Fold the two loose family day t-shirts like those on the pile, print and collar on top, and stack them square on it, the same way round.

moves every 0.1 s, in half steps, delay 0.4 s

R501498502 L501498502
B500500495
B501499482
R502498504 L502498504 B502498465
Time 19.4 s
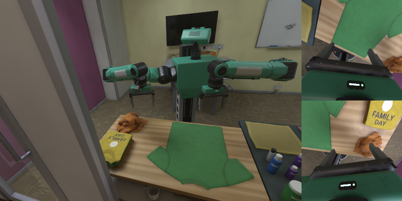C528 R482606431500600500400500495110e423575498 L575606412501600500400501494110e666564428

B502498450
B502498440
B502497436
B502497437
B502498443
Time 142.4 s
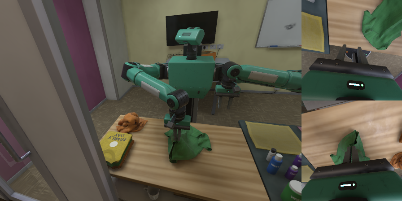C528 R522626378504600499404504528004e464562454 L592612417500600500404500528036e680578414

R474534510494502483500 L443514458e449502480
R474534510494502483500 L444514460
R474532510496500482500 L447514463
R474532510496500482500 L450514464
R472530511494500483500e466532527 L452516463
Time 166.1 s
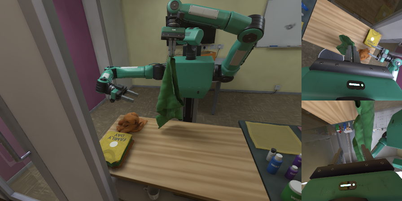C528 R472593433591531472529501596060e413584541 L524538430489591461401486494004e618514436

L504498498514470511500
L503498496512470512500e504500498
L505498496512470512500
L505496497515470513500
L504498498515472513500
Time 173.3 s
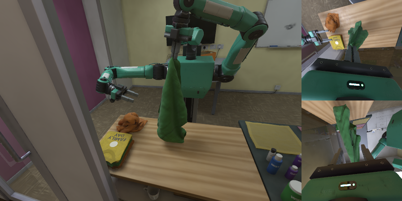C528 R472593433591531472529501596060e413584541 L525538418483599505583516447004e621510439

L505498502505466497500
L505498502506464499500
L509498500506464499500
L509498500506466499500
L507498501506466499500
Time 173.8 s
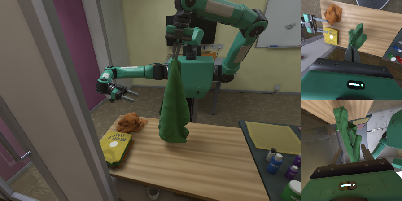C528 R472593433591531472529501596060e413584541 L526538418484599505596517479004e622508443

L505498502505464497500
L505498502505464497500
L507498501506464499500
L507498501506466499500e495490513
L507498501505466497500
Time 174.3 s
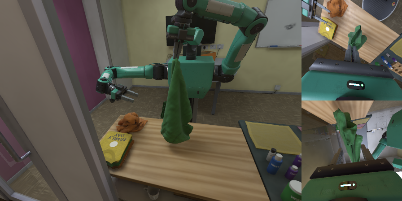C528 R472593433591531472529501596060e413584541 L527538417483598505598516513004e622506445

L505498502505466497500
L505498502506466499500
L506498499506466499500
L507498501506466499500
L507498501505468497500
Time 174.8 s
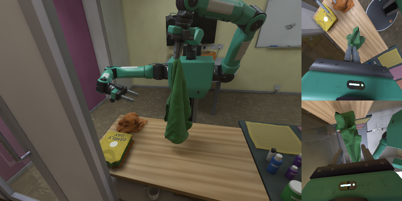C528 R472593433591531472529501596060e413584541 L528538417484599505588513546004e622503449

L507498501505468497500
L505498502506466499500e499504494
L507498501506466499500
L508500498505466497500
L505498502505466497500e496502497
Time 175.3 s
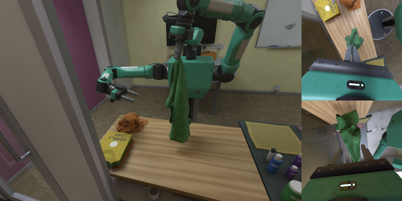C528 R472593433591531472529501596060e413584541 L529538417484599505569508572004e622501452

L505498502505466497500e501508488
L506498499506468499500
L505498502504480500500
L504498503500494500500
hold
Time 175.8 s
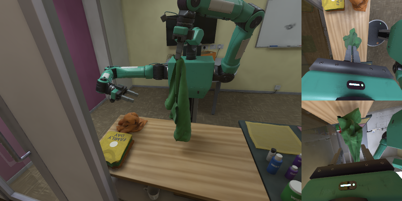C528 R472593433591531472529501596060e413584541 L529538417484599505540502592004e623502451

hold
hold
hold
hold
hold
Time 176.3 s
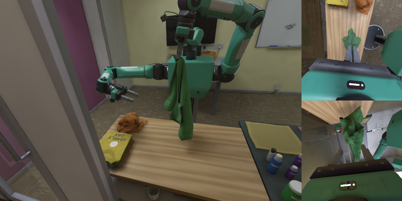C528 R472593433591531472529501596060e413584541 L530538417483599505532501595004e623502452

hold
hold
hold
hold
hold
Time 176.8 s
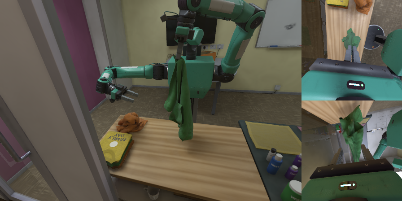C528 R472593433591531472529501596060e413584541 L530538417483599505532501595004e623502452

hold
hold
hold
hold
hold
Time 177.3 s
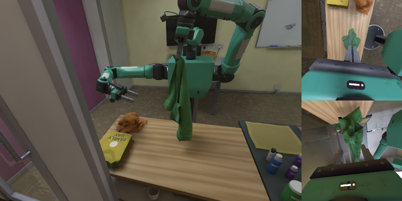C528 R472593433591531472529501596060e413584541 L530538417483599505532501595004e623502452

hold
hold
hold
hold
hold
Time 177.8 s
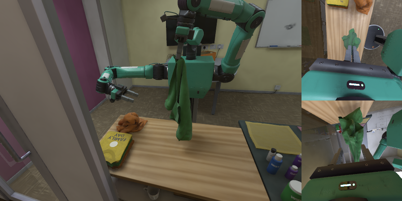C528 R472593433591531472529501596060e413584541 L530538417483599505532501595004e623502452

hold
hold
hold
hold
R534506493500500500503
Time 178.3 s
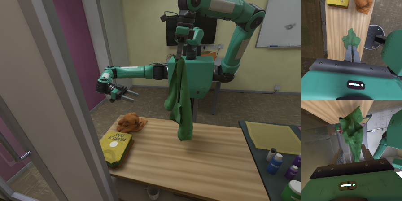C528 R472593433591531472529501596060e413584541 L530538417483599505532501595004e623502452

R565514483500500500506
R577518477
R576518478501500502503e501492460
R575518480e503490454 L504498503
R575518480500500500503
R575520480
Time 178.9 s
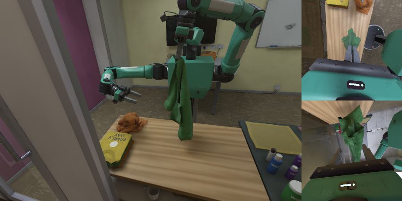C528 R481595431591531472529501596066e412584535 L530538417484599505532501595004e623502452

R570516480
R545510488
hold
hold
hold
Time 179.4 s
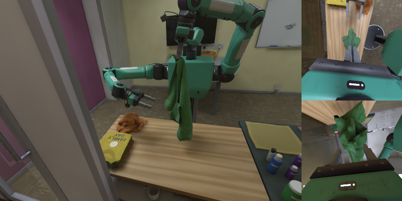C528 R501601424591531473528500596072e414583523 L530538417484599505532501595004e623502452

hold
hold
hold
hold
hold
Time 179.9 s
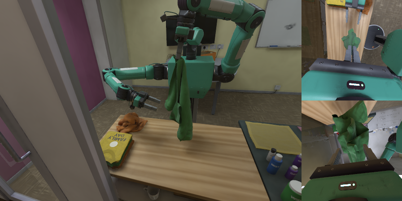C528 R504602423591531473529500596072e414583522 L530538417484599505532501595004e623502452

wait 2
R514490496
R527484492
R532486489503500501500
R529490491
R527494492500500500500e505490478
R528498493e505494478
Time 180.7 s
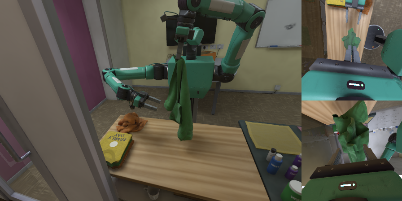C528 R506601422591531473529500596072e414582519 L530538417484599505532501595004e623502452

R528502493e505498478
R526504494e507496477
R516502497e503500488
hold
hold
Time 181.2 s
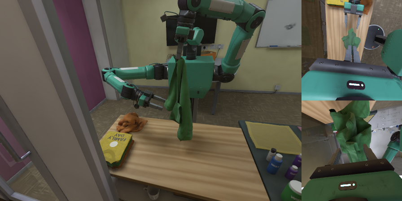C528 R513599420591531473529499596072e416580513 L530538417483599505532501595004e623501452

R501498502500500500483
hold
hold
hold
R504498503500500500483
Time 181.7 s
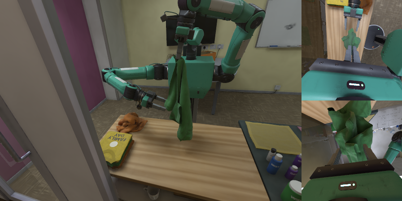C528 R515600419591531473529499596070e416580512 L530538417483599505532501595004e623502452

hold
R503498501
hold
R503498501498500501484
hold
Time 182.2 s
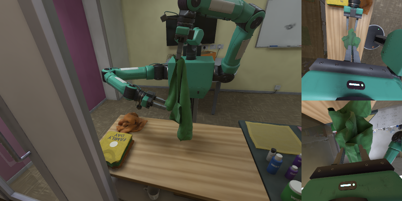C528 R516600419591531473529499596038e416580512 L530538417483599505532501595004e623502452

hold
hold
R503498501500500500490
R503498501500500500490
R504498503500500500494
R504498503500500500494
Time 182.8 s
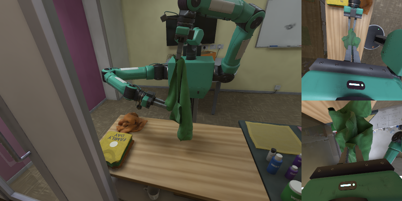C528 R516600419591531473529500596022e416580512 L530538417483599505532501595004e623502452

R503498501500500500495
hold
hold
hold
hold
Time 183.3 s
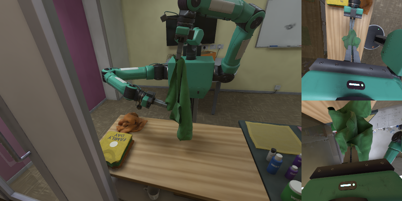C528 R516600419591531473529500596002e416580512 L530538417483599505532501595004e623502452

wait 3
R487488510503500512500 L517498499
R473476517506500522500 L529496495
R471468518507500525500 L535494495
R473464517508500527500 L536496492
R474460515508500527500 L535498490
R476456511507500525500 L536498492
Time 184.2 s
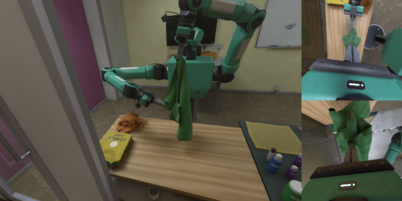C528 R512598420588538474529500596002e416576514 L532538416483599505532501595004e626502452

R478450510507498528500e514446496 L539498493
R479442508507498530500e518440491 L540498492e532510483
R482434509509500529500e522440485 L542498491e536518472
R483430506509500529500e525440484 L543500488
R489428505507500530500 L541498489
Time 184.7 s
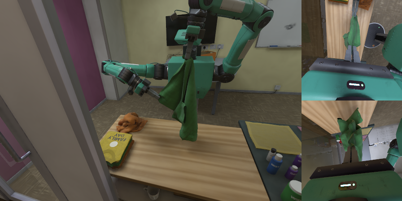C528 R504587424576561477529500596002e418564517 L541538413483598505532501595004e634502451

R494430505507500530500 L540498492
R499430503507500525500 L539498493
R504432500508500521500 L538498491
R508436498507498519500e539444475 L535500490
R513436498505498520500 L533502491
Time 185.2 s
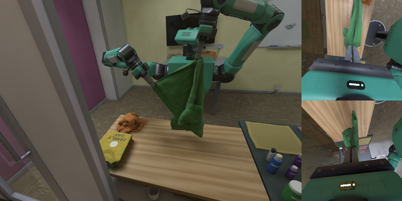C528 R500568425556581483529500596002e425547513 L552538410483598505532501595004e643505448

R517434499505500520500 L532502494
R519436498504500518500 L533500495
R524436495504500518500 L531502494
R526440494504500518500e560448472 L526502494
R518462496503500512500 L516500497
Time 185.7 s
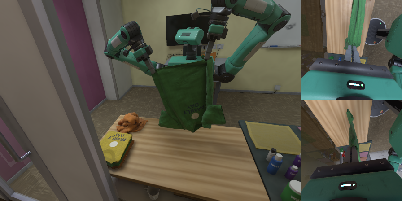C528 R502550424540591488529500596002e436532506 L561538407483598505532501595004e651506447

L507498501
hold
hold
hold
hold
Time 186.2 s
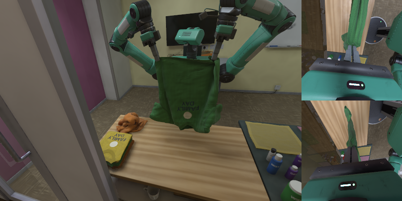C528 R507539423529595491529500596002e446522501 L566539406483598505532501595004e655507447

hold
R502498504
hold
hold
hold
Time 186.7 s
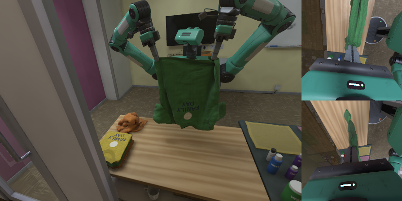C528 R506539423529595491529500596002e446522501 L566539406483598505532501595004e655507447

hold
hold
hold
hold
hold
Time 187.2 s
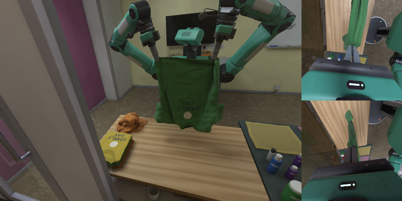C528 R506539423529595491529500596002e446522502 L566539406483598505532501595004e655507447

R502498504
hold
hold
hold
hold
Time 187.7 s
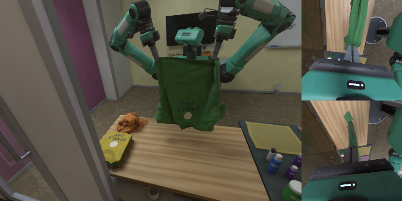C528 R506539423529595491529500596002e446522502 L566539406483598505532501595004e655507447

hold
hold
hold
hold
hold
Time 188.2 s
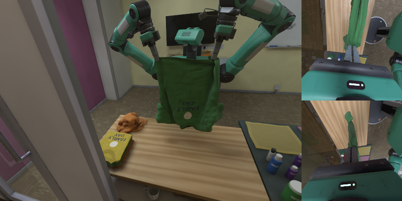C528 R506539423529595491529500596002e446522502 L566539406483598505532501595004e655507447

hold
hold
hold
hold
hold
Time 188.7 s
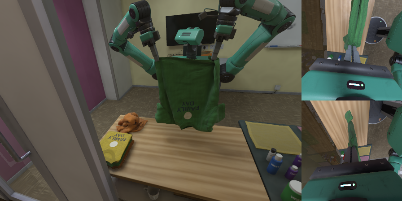C528 R506539423529595491529500596002e446522502 L566539406483598505532501595004e655507447

hold
hold
hold
hold
hold
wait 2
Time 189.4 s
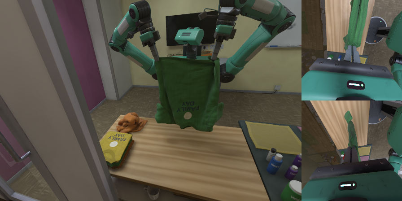C528 R506539423529595491529500596002e446522502 L566539406483598505532501595004e655507447

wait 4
R503498507 L503498507
R515498528496500502500 L517498527498500501500
R529496553494500501500 L531498552495500503500e550512507
R536494567494500501500 L540498565493500503500e559514512
R536496567495500503500 L540498565494500501500e553508519
R533500564495500503500 L535498561494500501500e549514510
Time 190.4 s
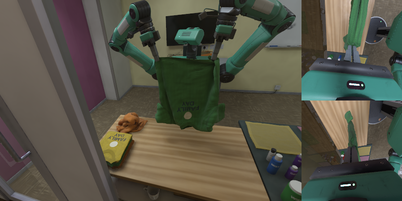C528 R507539424529595491529500596002e445522503 L566539407483598505532501595004e657507449

R530500563494500501500 L531500561494500501500e548518508
R528498564494500501500 L532500562495500503500
R530496568495500503500 L532498567495500503500
R531498574495500503500 L532498573496500500500e539514513
R533500579495500503500e488506526 L532500578496500500500e537518509
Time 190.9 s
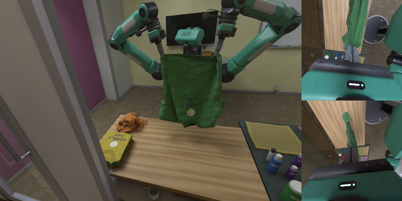C528 R516539441527595485529507595002e442521514 L576539423481598498532508594004e673511453

R532504582496500500500e485512520 L532504582e538522506
R531506585496498500500e485514511 L534506586498500501500e537522507
R530506583496498502500e487512506 L532508582496500500500e534516515
R528508573498500501500e490512498 L529508575496500500500e527514511
R520510557498500501500e493508499 L522510556496500502500e518516496
